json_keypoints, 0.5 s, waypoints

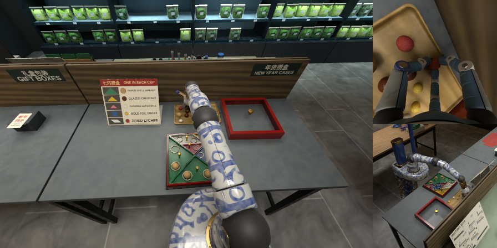R 813 83 25, 44 0 -90, 44 -87 22, 19, tips 0 -18 146, 16 8 146, -15 9 146. Base. Camera 18 147 750, 65 -3 -76, -5 -100 0
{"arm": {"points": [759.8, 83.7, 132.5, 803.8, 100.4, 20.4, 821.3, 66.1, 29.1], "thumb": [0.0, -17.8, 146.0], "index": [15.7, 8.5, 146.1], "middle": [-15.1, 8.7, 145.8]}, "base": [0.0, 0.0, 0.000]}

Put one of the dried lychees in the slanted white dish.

{"arm": {"points": [730.2, 84.7, 198.0, 774.8, 100.4, 87.1, 788.4, 80.9, 92.5], "thumb": [0.0, -9.9, 142.6], "index": [4.1, 2.2, 140.3], "middle": [-3.7, 2.3, 140.2]}, "base": [0.0, 0.1, 0.000]}
